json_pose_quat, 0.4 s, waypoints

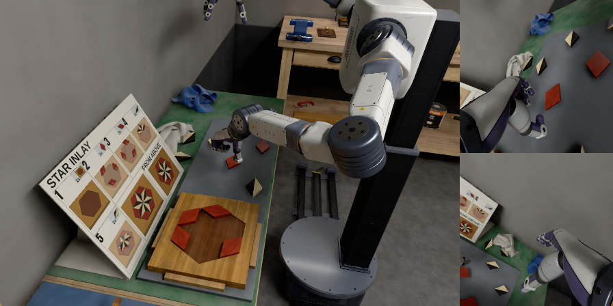R 516 70 443, 0 0 -100, 100 0 0, 96, tips 15 -12 123, 21 106 124, 4 106 125, -13 107 122, -28 104 102. L 454 259 65, -2 -1 -100, -74 68 1, 30, tips 16 -15 107, 16 -78 108, 6 -43 74, -10 -40 66, -21 -39 60. Camera 305 1139 711, 13 -80 -58, -98 -19 4
{"right": {"position": [0.516, 0.070, 0.443], "rotation": [0.000, -0.707, -0.707, 0.000], "gripper": 0.096, "thumb": [0.015, -0.012, 0.123], "index": [0.021, 0.106, 0.124], "middle": [0.004, 0.106, 0.125], "ring": [-0.013, 0.107, 0.122], "little": [-0.028, 0.104, 0.102]}, "left": {"position": [0.454, 0.259, 0.065], "rotation": [0.012, 0.402, -0.916, 0.002], "gripper": 0.030, "thumb": [0.016, -0.015, 0.107], "index": [0.016, -0.078, 0.108], "middle": [0.006, -0.043, 0.074], "ring": [-0.010, -0.040, 0.066], "little": [-0.021, -0.039, 0.060]}}

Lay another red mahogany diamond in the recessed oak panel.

{"left": {"position": [0.445, 0.219, 0.041], "rotation": [0.000, 0.439, -0.899, 0.001], "little": [-0.021, -0.039, 0.059]}}
